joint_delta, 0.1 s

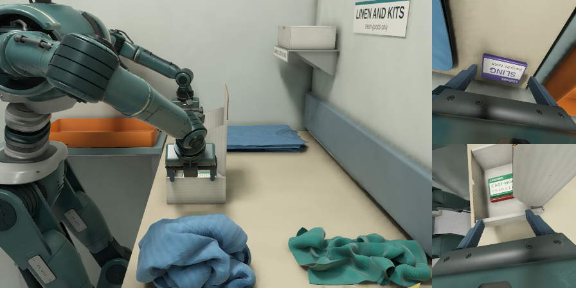R joints 91 55 -122 113 -61 29 -60, 389 -118 82, 1 67 -74, 100 -1 1, 90. L joints 48 87 -74 92 76 -66 100, 351 565 35, 0 17 -99, -100 1 0, 110. Torso joints 417. Base. Camera 410 -1098 455, 4 96 -28, 100 -4 0

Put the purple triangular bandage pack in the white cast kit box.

R495488492491492496507501 L485481492479491524504500 B500500500
